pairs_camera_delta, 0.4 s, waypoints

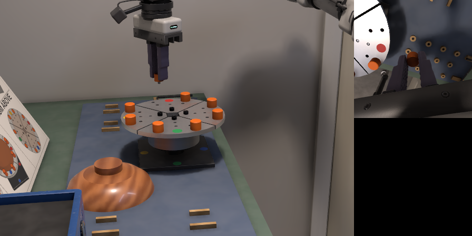R -39 -96 1146, 2 94 35, -62 -26 74, 18. Camera 446, -3 -94 -35

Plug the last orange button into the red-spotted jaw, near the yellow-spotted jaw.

position x=-11 y=+33 z=-55 rotation rx=-0.2 ry=+0.0 rz=+0.1 grip=-9
